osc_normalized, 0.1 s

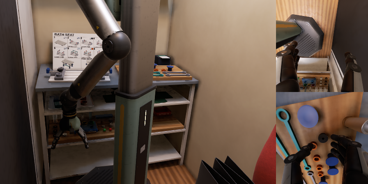R 289 -605 895, 0 -1 -100, 65 -76 0, 48, tips 0 -33 145, 23 32 146, 0 32 147, -23 32 146. L 74 251 671, 0 2 -100, 66 75 2, 126, tips 0 76 145, 23 -74 147, 0 -74 147, -23 -74 147. Base. Camera -645 889 1301, 47 -81 -35, -85 -52 6

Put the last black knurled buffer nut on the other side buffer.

[0.002, -0.006, -0.046, 0.000, 0.000, 0.000, 0.24, 0.000, 0.000, 0.000, 0.000, 0.000, 0.000, 0.000, 0.000, 0.000, 0.000, 0.000, 0.000, 0.000, 0.000, 0.000, 0.000, 0.000, 0.000, -1.00, 0.000, 0.000, 0.000, 0.000, 0.000, 0.000, 0.000, 0.000, 0.000, 0.000, 0.000, 0.000, 0.000, 0.000, 0.000]
